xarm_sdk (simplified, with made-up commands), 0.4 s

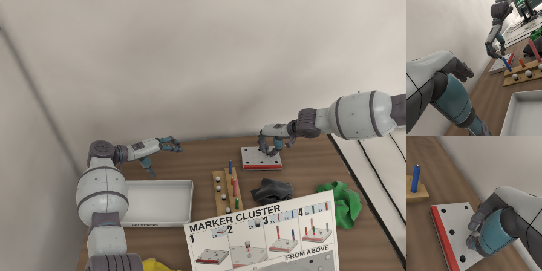R 812 -176 61, 7 5 -100, 88 47 9, 14, tips 22 42 152, 31 74 153, 6 80 154. L 824 250 121, 16 -47 -87, -27 83 -49, 119, tips 21 14 152, 30 -130 154, 6 -130 154. Base. Camera 28 240 931, 73 -14 -66, -24 -97 -6
right.set_servo_cartesian([811.5, -176.0, 61.0, 175.1, -0.7, 117.9])
right.set_gripper_position(104)
right.move_thumb(22.4, 42.0, 152.1)
right.move_index(31.2, 73.6, 153.0)
right.move_middle(5.6, 80.2, 154.0)
left.set_servo_cartesian([824.0, 249.7, 121.2, -150.4, 0.1, -161.7])
left.set_gripper_position(850)
left.move_thumb(21.4, 13.5, 151.9)
left.move_index(29.9, -129.6, 153.6)
left.move_middle(5.8, -130.1, 154.5)
base.move(0.0, 0.0, 0.0)

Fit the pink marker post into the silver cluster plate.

right.set_servo_cartesian([809.3, -173.6, 94.3, 175.1, -0.7, 117.9])
right.set_gripper_position(184)
right.move_thumb(21.4, 35.0, 153.1)
right.move_index(30.2, 80.6, 154.0)
right.move_middle(5.6, 81.0, 154.2)
left.set_servo_cartesian([823.9, 249.7, 120.8, -150.4, 0.1, -161.7])
left.move_thumb(21.3, 13.5, 151.9)
base.move(-0.1, 0.0, 0.0)
